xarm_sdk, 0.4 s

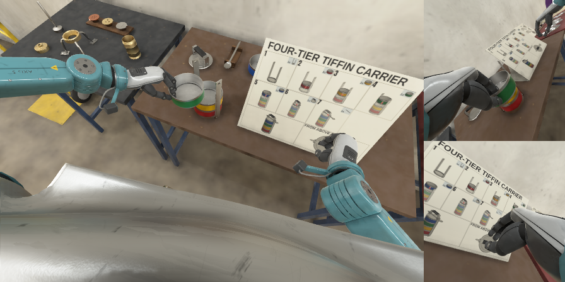R 387 -241 132, 41 3 -91, 82 -45 35, 13, tips 15 33 124, 21 61 125, 5 60 125. L 447 229 158, 17 -36 -92, -66 65 -38, 0, tips 15 -40 124, 22 -53 125, 5 -55 125. Base. Camera 104 14 619, 43 10 -90, 23 -97 0
right.set_servo_cartesian([386.6, -240.5, 131.8, 158.8, -12.3, 65.9])
right.set_gripper_position(114)
right.move_thumb(15.0, 32.6, 124.3)
right.move_index(21.2, 60.7, 125.2)
right.move_middle(4.5, 60.3, 125.0)
left.set_servo_cartesian([446.7, 229.4, 157.7, -157.5, -7.1, -137.8])
left.set_gripper_position(0)
left.move_thumb(15.0, -40.5, 124.2)
left.move_index(22.2, -53.2, 125.4)
left.move_middle(4.6, -54.8, 125.1)
base.move(0.0, 0.0, 0.0)

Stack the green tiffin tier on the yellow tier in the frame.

right.set_servo_cartesian([386.5, -240.3, 131.9, 158.8, -12.3, 65.9])
right.move_thumb(14.9, 32.7, 124.3)
right.move_index(21.2, 60.8, 125.2)
right.move_middle(4.5, 59.7, 124.9)
left.set_servo_cartesian([446.4, 217.9, 157.3, -157.6, -7.1, -138.0])
left.set_gripper_position(1)
left.move_thumb(17.2, -57.5, 117.4)
left.move_index(19.7, -40.6, 120.7)
left.move_middle(4.7, -49.9, 122.8)
base.move(0.2, 0.1, 0.0)
